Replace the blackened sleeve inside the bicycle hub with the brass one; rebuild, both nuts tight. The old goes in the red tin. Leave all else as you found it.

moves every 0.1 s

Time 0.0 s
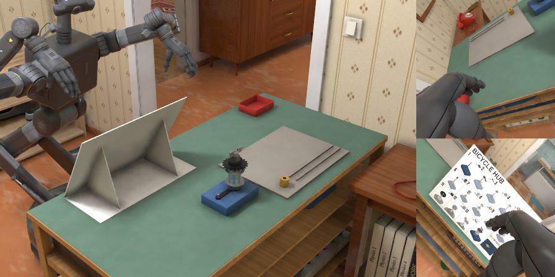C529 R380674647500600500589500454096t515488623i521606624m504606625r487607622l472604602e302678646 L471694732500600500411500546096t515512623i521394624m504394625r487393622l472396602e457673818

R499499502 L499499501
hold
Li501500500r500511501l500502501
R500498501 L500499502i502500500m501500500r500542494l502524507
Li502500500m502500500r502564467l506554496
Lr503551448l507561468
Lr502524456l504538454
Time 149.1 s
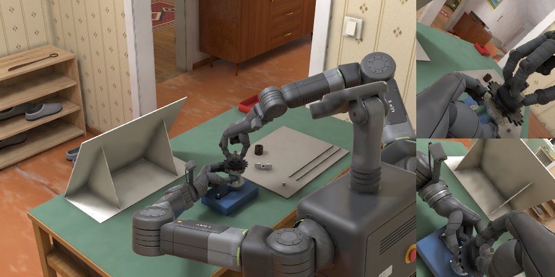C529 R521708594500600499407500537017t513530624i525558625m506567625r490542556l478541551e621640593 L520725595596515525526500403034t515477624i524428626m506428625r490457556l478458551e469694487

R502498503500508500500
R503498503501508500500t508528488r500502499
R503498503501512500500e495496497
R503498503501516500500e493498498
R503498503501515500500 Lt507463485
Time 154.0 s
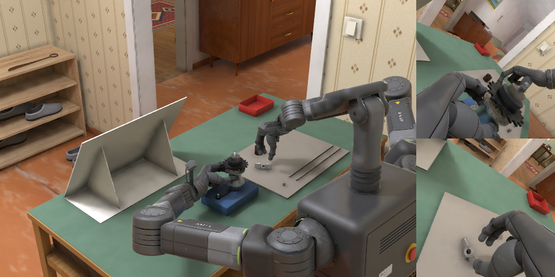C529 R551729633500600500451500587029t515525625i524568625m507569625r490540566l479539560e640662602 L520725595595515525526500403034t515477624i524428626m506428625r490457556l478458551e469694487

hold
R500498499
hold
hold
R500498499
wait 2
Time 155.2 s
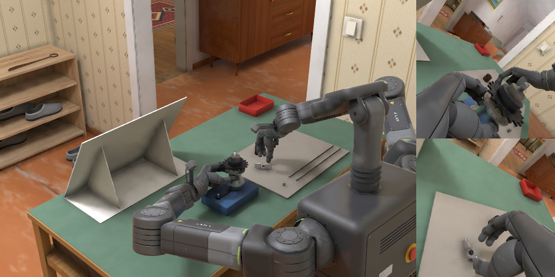C529 R550732633500600500468500595029t515525625i524568625m507569625r490540566l479539560e636662603 L520725595595515525526500403034t515477624i524428626m506428625r490457556l478458551e469694487

R498508498501515500500
R499509498501513500500
R499510498500508500500
R500511498e491503501
R500513499
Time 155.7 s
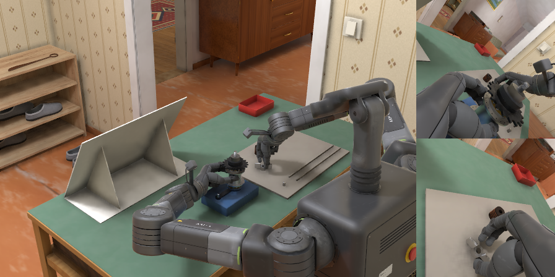C529 R549738633500600500483500599029t515525625i524568625m507569625r490540566l479539560e629664604 L520725595595515525526500403034t515477624i524428626m506428625r490457556l478458551e469694487

R500511499
R501507499
hold
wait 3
Rt500504500i499497500m500497500
Rt500506500i499495500m500495500
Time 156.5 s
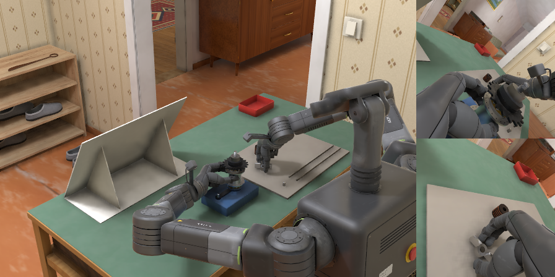C529 R549741633500600500483500599028t515526625i524568625m507569625r490540566l479539560e629665604 L520725595595515525526500403034t515477624i524428626m506428625r490457556l478458551e469694487

Rt500506500m500495500
Rt500505500i500495500m500495500
Rt500505500i500495500m500495500
Rt500505500i500499500m500495500
Rt500500499i500501500m500495500
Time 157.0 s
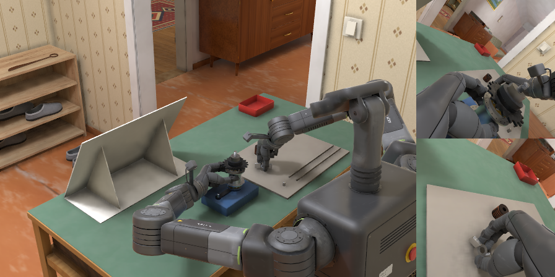C529 R549741633500600500483500599015t515532625i524562626m507561625r490540566l479539560e629665604 L520725595595515525526500403034t515477624i524428626m506428625r490457556l478458551e469694487

R500499498t500503499i500498499m500499500
Rt501509497i499494498m500497498l500501499
Rt501515496i499492498m499496497r500500497l501500497
hold
Rt502514496m500495498r500500497l501501497
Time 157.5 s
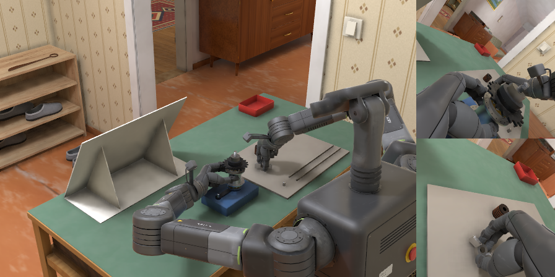C529 R549741633500600500483500599012t514534624i524562626m506560625r490540564l479539557e628665604 L520725595595515525526500403034t515477624i524428626m506428625r490457556l478458551e469694487

R501497499i499492498r500500497l501500497
R500492499t502514496m500494498l501500498
R499483499r500500497l500500498
R499467498r500500497l500500498
R500453498t502515495i498491497l500500498e504479494
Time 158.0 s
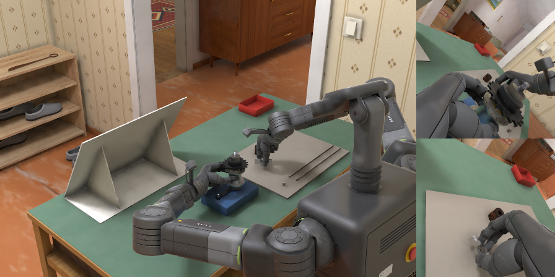C529 R549734633500600500483500599012t515534625i524562626m506560625r490540560l479539554e630662604 L520725595595515525526500403034t515477624i524428626m506428625r490457556l478458551e469694487

R501447498500500499500r500501498l500501498
R500447498500500499500
R499446498t502516495i498490497m500493497r500501499
R499448497r500501499l500501499e500479492
R495452490500499500500t502517495e495480492
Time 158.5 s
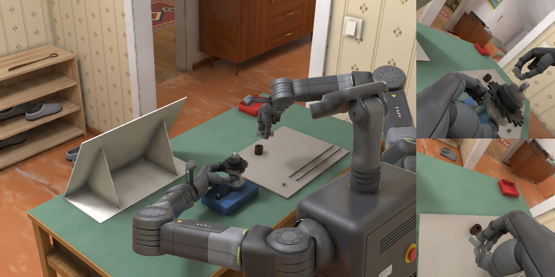C529 R549706632500600500483500599012t515534624i524562626m507560625r490541557l479541552e632651600 L520725595595515525526500403034t515477624i524428626m506428625r490457556l478458551e469694487

R490457484500496500500t503517494r499501499l500501499e491481492
R486470479500490500500t503518494r499501499
R485482478500485500500m499492497
R484492475500482500500
R482495472500482500500
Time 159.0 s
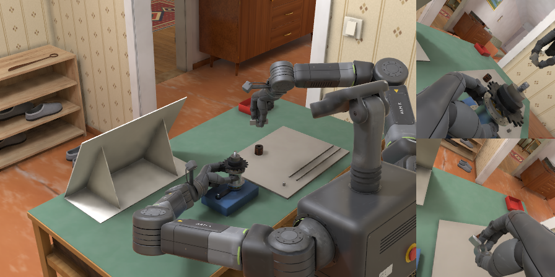C529 R542693624500600500467500595012t515534625i524562626m506560625r490542556l478542551e630645597 L520725595595515525526500403034t515477624i524428626m506428625r490457556l478458551e469694487

R480499469500482500500
R479500468500481500500e490498499
R479502467500481500500
R479501468500482501500
R479502468500482501500i498489496m500493497r500501499
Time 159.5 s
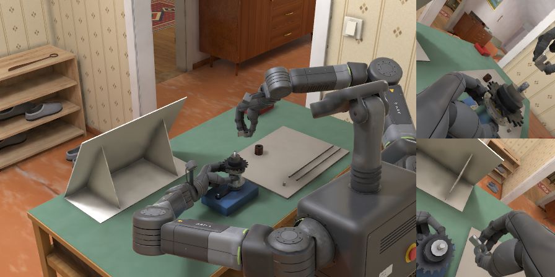C529 R530694606500600500434500575012t515534625i524562626m506559625r490542556l478542551e625645597 L520725595595515525526500403034t515477624i524428626m506428625r490457556l478458551e469694487

R480501470500483500500
R488500480500489500500
hold
hold
hold
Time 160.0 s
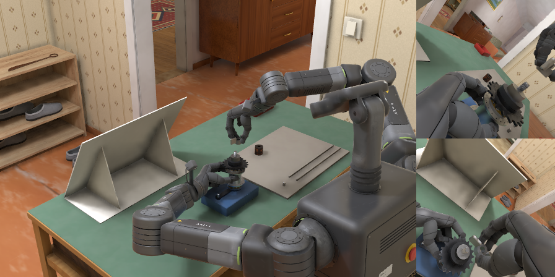C529 R524694598500600500423500564012t515534625i524562626m506559625r490543556l478542551e622646597 L520725595595515525526500403034t515477624i524428626m506428625r490457556l478458551e469694487

R500499499
hold
R499501497
R497504494
R495508492
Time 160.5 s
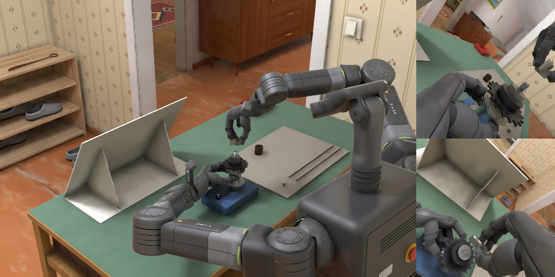C529 R524695598500600500423500564012t515534625i524562626m506559625r490543556l478542551e621646597 L520725595595515525526500403034t515477624i524428626m506428625r490457556l478458551e469694487

R495509492e492500499
R497509495t501517494e495499499
R500507497e497503501
R501506498e499504502
R501505499
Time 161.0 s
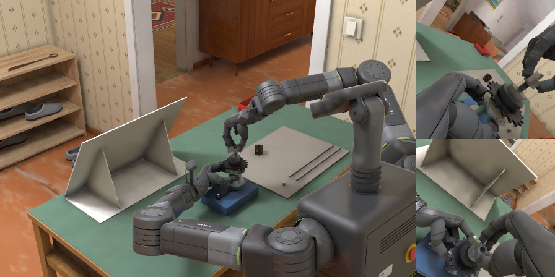C529 R522700595500600500423500564012t514534625i524562626m506559625r490543556l478542551e619647597 L520725595595515525526500403034t515477624i524428626m506428625r490457556l478458551e469694487

R501503499
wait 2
R500499499
hold
R501500499
R501503498
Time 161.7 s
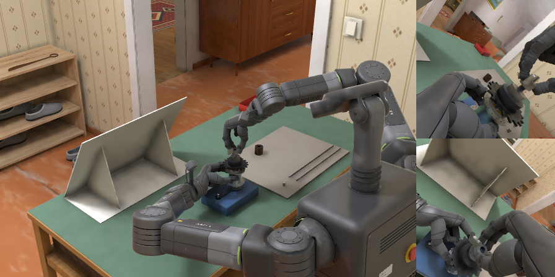C529 R522702595500600500423500564012t514534625i524562625m506559625r490543556l478542551e618648598 L520725595595515525526500403034t515477624i524428626m506428625r490457556l478458551e469694487

R501504498500501500500
R500502499500503500500
R500500498500507500500
R500500498500513500500
R500500498500517500500t504518494
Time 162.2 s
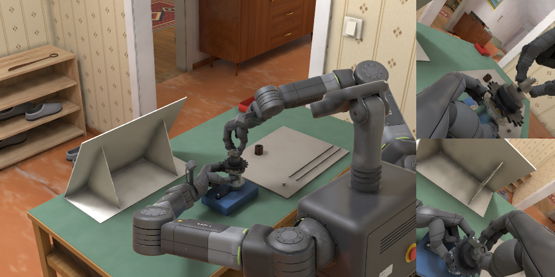C529 R522703595500600500428500570012t513534624i524561625m506560625r490543556l478542551e616647597 L520725595595515525526500403034t515477624i524428626m506428625r490457556l478458551e469694487

R501500499500519500500
R501500499500515500500e487492493
hold
hold
hold
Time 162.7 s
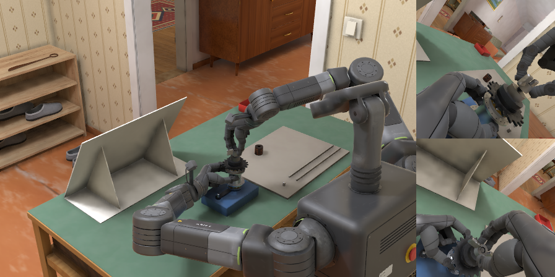C529 R522703595500600500446500584012t513534624i524561625m506560625r490543556l478542551e612644595 L520725595595515525526500403034t515477624i524428626m506428625r490457556l478458551e469694487

R501500499500502500500t503509497i499495498m500496498
R501500499500504500500t499500500i500499500m500499500
R501500499500504500500t500499500i500501500m500501500
R501500498500504499500t500499500i500502500m500502500
R501500498500504499500t501498500i500503500m500502500
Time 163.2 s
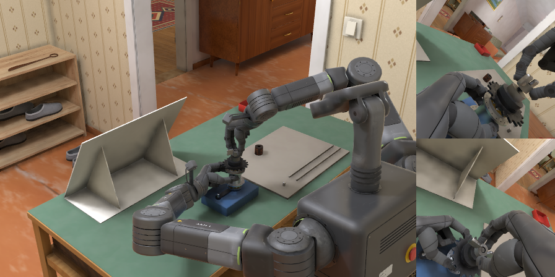C529 R522704595501600500451500587016t512532625i524563625m507562625r490543556l478542551e611644594 L520725595595515525526500403034t515477624i524428626m506428625r490457556l478458551e469694487

R499499498500503500500t501497500i500503500m500503500
R490498497500498500500t501492500i500508500m500509500r500500503l500499503
R480499497501492500500t502487500i500513500m500513500r500499503
R477499505501493500500t502484500i500517500m500516500r500498507l501498506
R481499516t502485500i500515500m500514500r500499504
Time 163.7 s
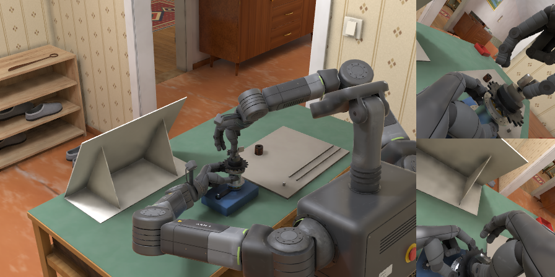C529 R515704596501600500447500585042t514519625i524576625m507575626r490541560l478540554e605645593 L520725595595515525526500403034t515477624i524428626m506428625r490457556l478458551e469694487

R491498523i500508500l500500503
R502498525500500501500r500500502l500500502
R514498522e514503506
R522499516t496502499r500500502l500500502e521500506
R526499505t490501499r500500502
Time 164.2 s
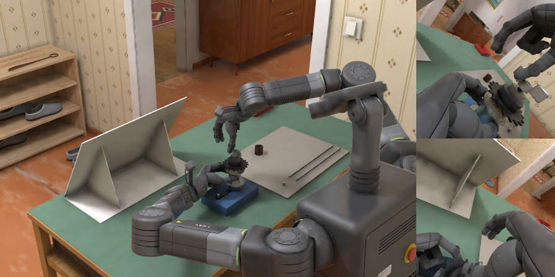C529 R516703607500600500447500585054t528515624i524584625m507584625r490541564l478540559e608647596 L519725595596515526526500403034t515477624i524428626m506428625r490457556l478458551e469694487

R527500495t488496500l501500501
R520501483t485490500
R507500476t488487500r500499501
R492498477t492491499
R482499482
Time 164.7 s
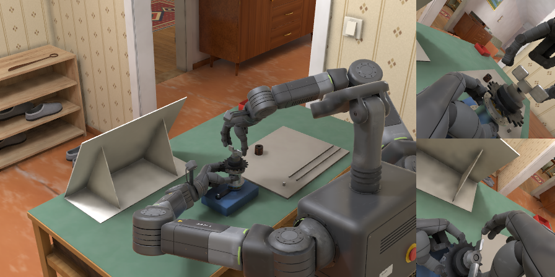C529 R520704599500600500446500584062t507507623i524584625m507584625r490540566l479539559e612646596 L520725595595515526526500403034t515477624i524428626m506428625r490457556l478458551e469694487

R477499492t501496500
R477498502t504498501e477500493
R482499513t506501501
R490498521t507504501
R502499523t507507501
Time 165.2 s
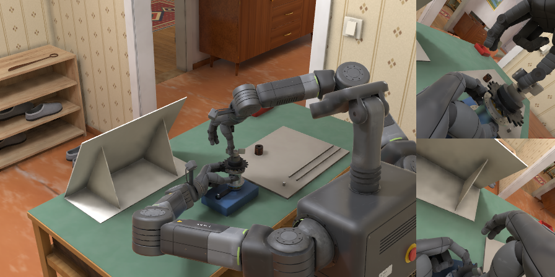C529 R511704604501600500446500584068t514501624i524584625m507584625r490540566l479539559e603647594 L520725595595515526526500403034t515477624i524428626m506428625r490457556l478458551e469694487

R512498521t504509501
R521498513t501509501
R527499504t497508500
R525499492t496505500
R520499482t494501500e513494500
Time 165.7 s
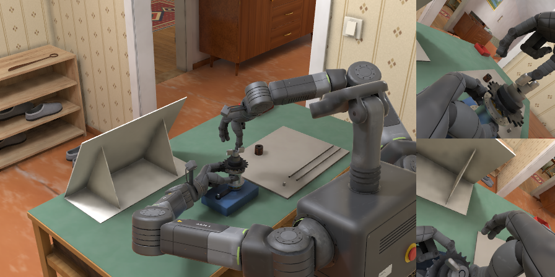C529 R521703607500600500447500585054t517515625i524584625m507584625r490540566l479539559e612648597 L520725595595515526526500403034t515477624i524428626m506429625r490457556l478458551e469694487

R508499475t495497500
R497499474t497495500
R485499480t500494500
R478499489t502494500
R476499500t503495500
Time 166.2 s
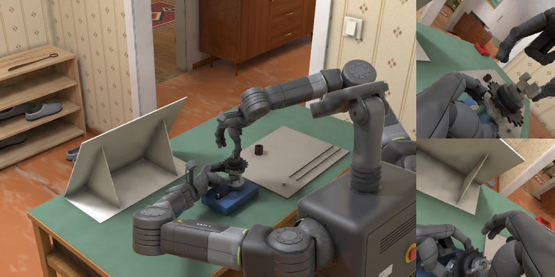C529 R515704598500600500446500584061t511508624i524584625m507584625r490540566l479539559e607646594 L520725595595515525526500403034t515477624i524428626m506428625r490457556l478458551e469694487

R479498510t505498500
R489498519e493503499
R499498523t504503500
R511498521t502505500
R520499516t501506500
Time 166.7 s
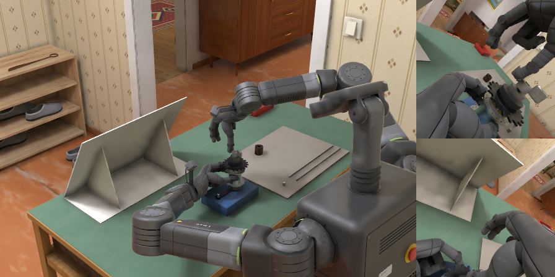C529 R513703608500600500446500584063t519506624i524584625m507584625r490540566l479539559e605648595 L520725595595515525526500403034t515477624i524428626m506428625r490457556l478458551e469694487

R525499505t498506500
R526499495t496504500
R521499484t494501500
R511499476t495497500
R498499473t496496500e491494495
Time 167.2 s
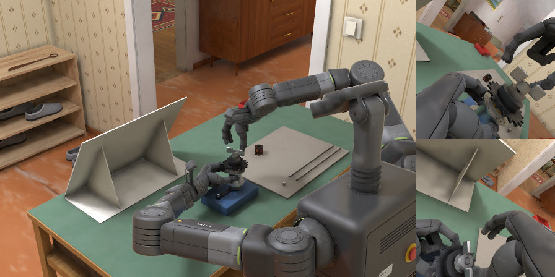C529 R522703602500600500447500585055t514514624i524584625m507584625r490540566l479539559e614647597 L520725595595515526526500403034t515477624i524428626m506429625r490457556l478458551e469694487

R487499477t499495500e482494493
R479499487t501495500e477498493
R476499497t503495500
R479499509t504497500
R486498518t505500500
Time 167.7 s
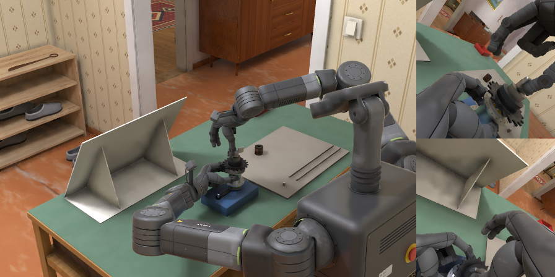C529 R511704601501600500446500584065t513504624i524584625m507584625r490540566l479539559e604646594 L520725595595515525526500403034t515477624i524428626m506428625r490457556l478458551e469694487

R498498523t504503500
R508498522t503505500
R518499517t501507500
R524499508t498507500e522499506
R526499496t496506501e521495503
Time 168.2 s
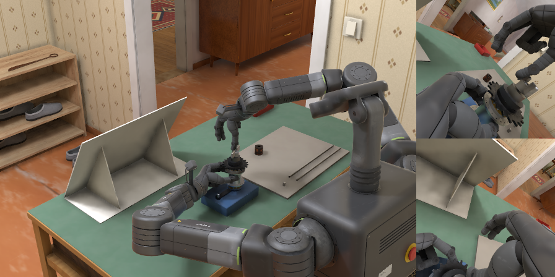C529 R517703609500600500447500585057t520512624i524584625m507584625r490540566l479539559e609648596 L520725595595515525526500403034t515477624i524428626m506429625r490457556l478458551e469694487

R522499485t494502501
R513500477t494498500
R501499474t496495500
R489499477t499494500
R482498483t501494500
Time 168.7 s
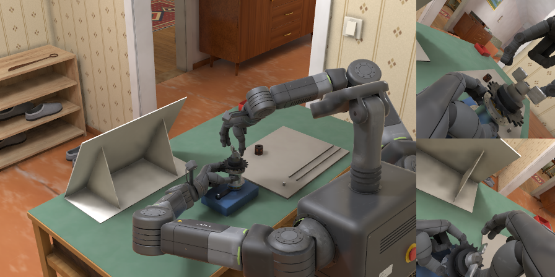C529 R519704599500600500446500584058t511512624i524584625m507584625r490540566l479539559e611646595 L520725595595515525526500403034t515477624i524428626m506429625r490457556l478458551e469694487

R486498490t502495500
Rt504497500
R500499499t504499500
Rt505500500
Rt504501500
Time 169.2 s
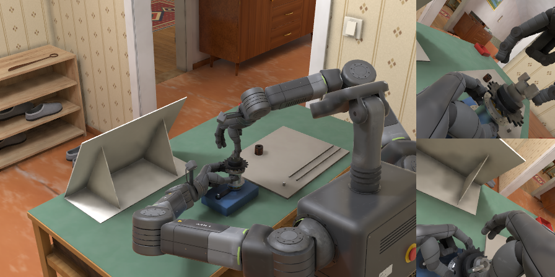C529 R516703597500600500446500584063t513507624i524584625m507584625r490540566l479539559e607646594 L520725595595515525526500403034t515477624i524428626m506429625r490457556l478458551e469694487

R498499499t504502500
R496498499
R495498499t503503500
R495498500
R494498500
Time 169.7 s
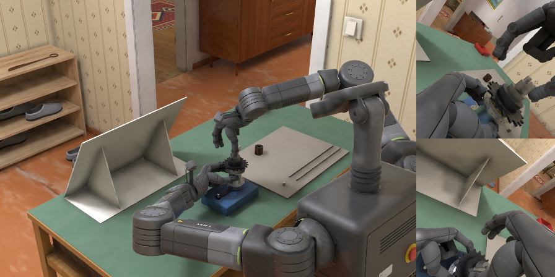C529 R514703597500600500446500584063t514506624i524584625m507584625r490540566l479539559e605646594 L520725595595515526526500403034t515477624i524428626m506429625r490457556l478458551e469694487

R494498501t503504501
R495498502t504506501
R495498503
R495499504t506510501e496499498
R495499505t506512500
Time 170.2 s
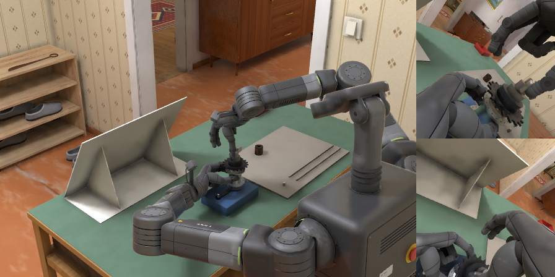C529 R512703599501600500446501584068t513501624i524584625m507584625r490540566l479539559e603646593 L520725595595515526526500403034t515477624i524428626m506428625r490457556l478458551e469694487

R496498505t507514500
R496498506t507517500
R495498506t507519500
R495498507t506521500
R495498508t506523500
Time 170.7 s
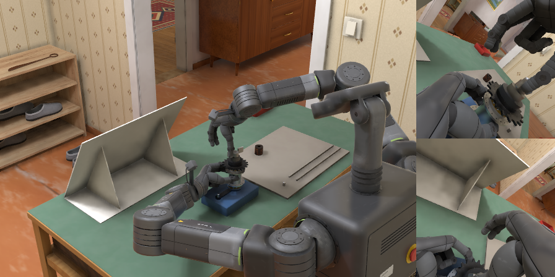C529 R511703601501600500446501584070t515499624i524584625m507584625r490540566l479539559e602647593 L520725595595515526526500403034t515477624i524428626m506428625r490457556l478458551e469694487

R500499499500500500500t506526499 L500498499
Rt506528499 Lt505463486i497522493
Rt506529498
Rt506527498
Rt506528498
Rt506529497
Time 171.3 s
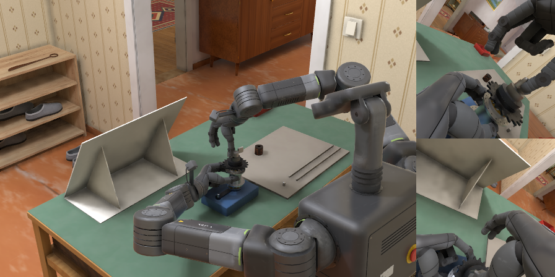C529 R512704599502600499445502584065t515504624i524584625m507584625r490540566l479539559e602647594 L520725595595515525526500403034t515477624i522428626m505429625r490457556l478458551e469694487

R499498502t503514500i500497500m500496500 L499500500t504473492i499515496m500512497
R502499499t501506501i500491500m500491500 Lt501492498i500505499m500504499
R506497497t501510500i500498500m500498499 Lt500501500i500499500m500499500
R507492495t502527498i499492499m499492498r500501498l500500498 Lt500501500i500498500m500498500
R507484495t503544490i498484497m499485495r500500497 Lt500501500i500498500m500497500
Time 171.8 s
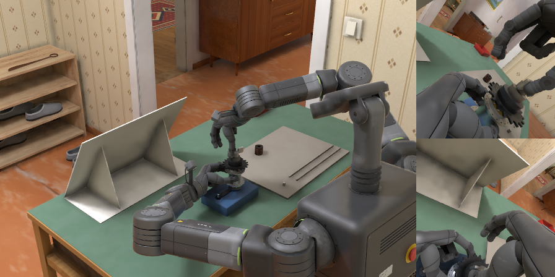C529 R513703598501600499445501584053t516511624i524579625m506578625r490540566l479539559e604646594 L520725595596515525526500403038t515480624i523427626m505427625r490457556l478458551e469694487

R505474498t504553482i498477495m499479493r500500497l500500497 Lt500501500i500497500m500497500
R504468505501501501500r500500497e506486494 L501499499t500506500i500494500m500494500r500501502l500501501
R509476518499505502500t498484504i502509503m501509505r500500502l500500502e512492499 Lt500509500i500490500m500491500r500500504l500502504
R517485529499509504500m501514507r500500502l500500502e520501506 Lt500507500i501491500m501494500r500501504l501503504
R523494537499511506500e524507510 Lt500503500i501497500m501498500r500502506l501501505
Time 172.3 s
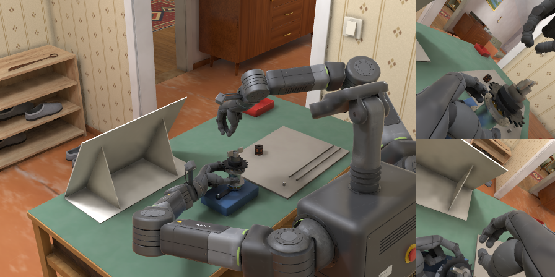C529 R517692604498600499451500587022t516533622i523569625m506569624r490540564l479539558e610643594 L519725595596515526526500403055t515488624i523417626m506418625r490458559l478460554e469694487

R526499541499512507500r500500502l500500501e527508510 L499498498i501502500r500502505
R525502542498513507500e526509509 L490497496r500501505l500500503
R525502543498513507500 L480496493r500500502
R524502542499512507500 L475494492r500500502l500500502
R524503542499513507500 L474493491
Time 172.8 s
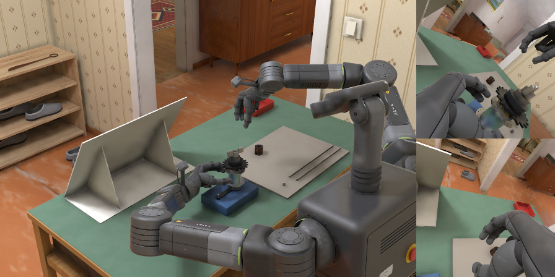C529 R530693627484599498473498596038t515520624i524573626m506573625r490540566l478539559e624648598 L512724593595515526526500403055t515488624i524419626m506419625r490460565l478461558e467692484

R524505541498513507500e518511505 L475490489
R524508541498513507500e516512505 L476486486
R522514538499512506500e513513505 L478480481
R520521534499510505500e510514505 L480476478
R516528527500506503500 L481475477
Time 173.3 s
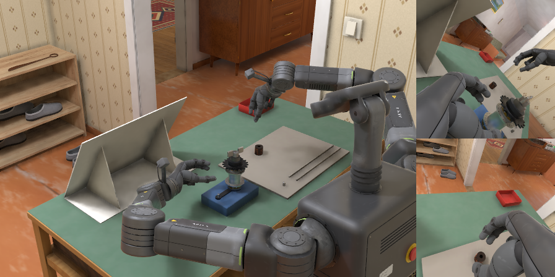C529 R541700649473596499495500600038t515520624i524573626m506573625r490540566l478539559e633655601 L500716585595515526526500403055t515488624i524419626m506419625r490460566l478461559e464685476

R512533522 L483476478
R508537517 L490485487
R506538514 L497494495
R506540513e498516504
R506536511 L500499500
